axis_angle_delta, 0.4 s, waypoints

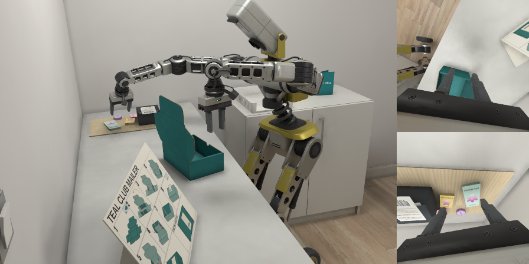R 538 -585 910, -5 -47 -88, 100 -9 0, 80. L 524 203 1036, 0 0 -100, 100 -4 0, 40. Base. Camera 1313 1239 1534, -53 -77 -37, -81 58 -5

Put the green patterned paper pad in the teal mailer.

right position: -2.6 -2.2 0.0; rotation: 0.01 0.00 -1.00 2.3
left position: -0.2 0.6 0.0; rotation: 0.04 -0.05 1.00 0.9
base: 0.0 0.0 3.0
